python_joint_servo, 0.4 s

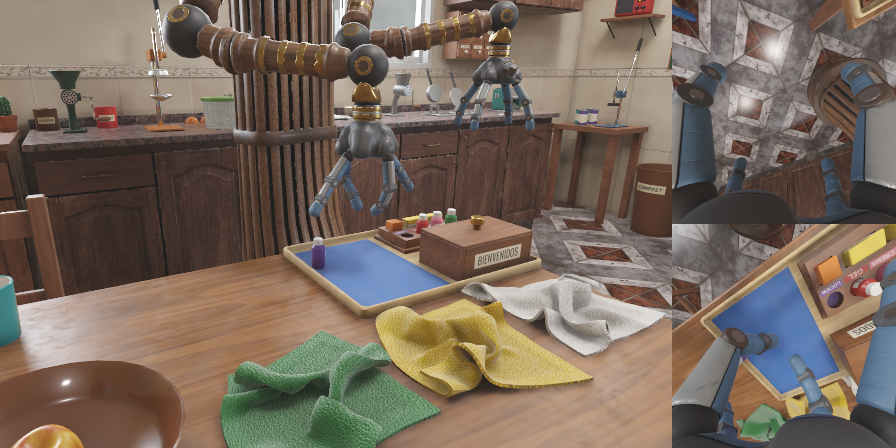R joints 81 42 -108 98 39 -84 31, 542 -357 125, 1 0 -100, 100 -6 1, 29, tips 0 -24 178, 146 0 158, 0 25 179, -146 0 158. L joints -73 40 99 114 -41 -103 50, 539 221 259, 0 0 -100, 0 -100 0, 195, tips 0 110 179, 110 0 179, 0 -110 179, -110 0 179. Torso joints 608. Base. Camera 1151 -1104 389, -65 70 -30, 73 68 0
right.servo_j([1.422, 0.728, -1.886, 1.709, 0.684, -1.458, 0.538])
right.gripper.move(0.029)
right.move_thumb(0.000, -0.024, 0.178)
right.move_index(0.146, 0.000, 0.158)
right.move_middle(0.000, 0.025, 0.179)
right.move_ring(-0.146, 0.000, 0.158)
left.servo_j([-1.267, 0.704, 1.723, 1.996, -0.715, -1.797, 0.875])
left.gripper.move(0.195)
left.move_thumb(0.000, 0.110, 0.179)
left.move_index(0.110, 0.000, 0.179)
left.move_middle(0.000, -0.110, 0.179)
left.move_ring(-0.110, 0.000, 0.179)
torso.move(0.608)
base.move(0.000, 0.000, 0.000)

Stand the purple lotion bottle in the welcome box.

right.servo_j([1.544, 0.779, -1.914, 1.701, 0.728, -1.422, 0.427])
right.gripper.move(0.030)
right.move_index(0.145, 0.000, 0.158)
right.move_middle(0.000, 0.025, 0.178)
